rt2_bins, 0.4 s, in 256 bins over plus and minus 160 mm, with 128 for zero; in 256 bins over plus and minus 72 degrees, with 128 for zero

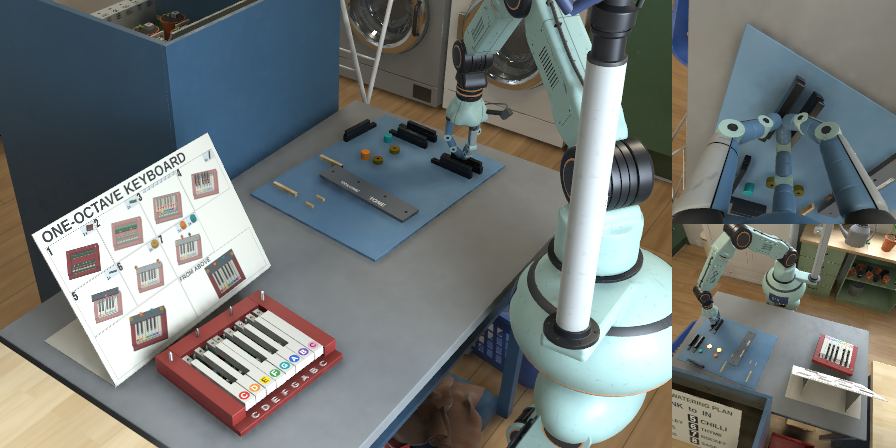R 434 -332 50, -1 -1 -100, 11 99 -1, 1, tips 0 -12 146, 7 3 146, -6 3 146. Base. Camera -388 1298 1140, 48 -65 -59, -80 -60 1

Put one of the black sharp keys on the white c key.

0 128 128 148 128 128 128 255 128 131 127 124 126 126 131 126 125 128 128 128
